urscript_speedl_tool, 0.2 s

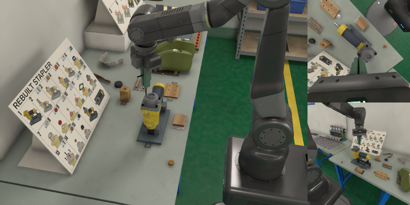R -22 654 926, 0 100 0, 57 0 -82, 3. Base. Camera 1673, 0 62 78, 100 -1 0

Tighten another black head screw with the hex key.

speedl(in_tool([0.000, 0.000, -0.030, 0.00, -0.01, -0.22]), a=5)
rq_move(255)
set_base([0.000, 0.000, 0.00])
